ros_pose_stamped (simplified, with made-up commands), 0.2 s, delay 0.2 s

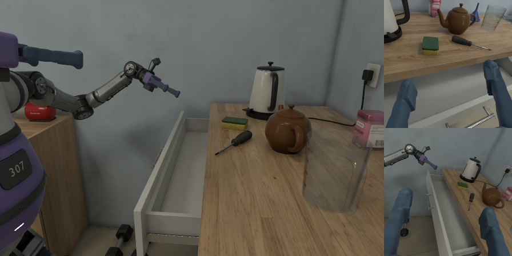R 400 -125 1210, 33 93 -18, 94 -33 1, 100. L 518 465 1040, 85 -41 -33, -28 -88 38, 100. Camera 694 -590 1248, -8 94 -33, 100 9 1
right_pose: {position: {x: 0.4003, y: -0.1246, z: 1.2098}, orientation: {x: -0.624, y: -0.447, z: -0.525, w: 0.367}}
right_gripper: {position: 0.1000}
left_pose: {position: {x: 0.5181, y: 0.4654, z: 1.0404}, orientation: {x: 0.816, y: -0.016, z: 0.524, w: 0.242}}
left_gripper: {position: 0.1000}

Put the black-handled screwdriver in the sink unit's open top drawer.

right_pose: {position: {x: 0.4004, y: -0.1246, z: 1.2098}, orientation: {x: -0.624, y: -0.447, z: -0.525, w: 0.367}}
left_pose: {position: {x: 0.6000, y: 0.4273, z: 0.9989}, orientation: {x: 0.847, y: 0.125, z: 0.469, w: 0.216}}
